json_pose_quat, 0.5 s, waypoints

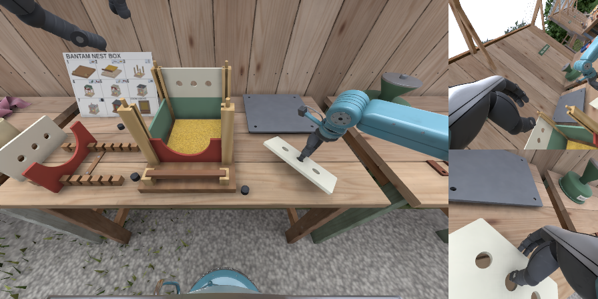R 508 -288 72, -19 33 -93, 64 -68 -37, 40, tips 12 16 124, 24 71 126, 6 71 125. L 398 149 461, 54 -32 -78, -54 58 -61, 33, tips 15 -23 124, 24 -71 125, 7 -71 125. Base. Head 0 48. Camera 153 0 495, 67 0 -74, 0 -100 0
{"right": {"position": [0.508, -0.288, 0.072], "rotation": [0.191, -0.915, -0.355, 0.030], "gripper": 0.040, "thumb": [0.012, 0.016, 0.124], "index": [0.024, 0.071, 0.126], "middle": [0.006, 0.071, 0.125]}, "left": {"position": [0.398, 0.149, 0.461], "rotation": [0.198, -0.373, 0.866, -0.268], "gripper": 0.033, "thumb": [0.015, -0.023, 0.124], "index": [0.024, -0.071, 0.125], "middle": [0.007, -0.071, 0.125]}, "base": [0.000, 0.000, 0.000], "head": [0.001, 0.838]}

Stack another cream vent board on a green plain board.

{"right": {"position": [0.524, -0.250, 0.082], "rotation": [0.261, -0.946, -0.187, 0.043], "gripper": 0.026, "thumb": [0.015, 0.039, 0.119], "index": [0.022, 0.059, 0.123], "middle": [0.006, 0.060, 0.122]}, "left": {"position": [0.418, 0.025, 0.458], "rotation": [0.242, -0.333, 0.850, -0.328], "gripper": 0.034}}
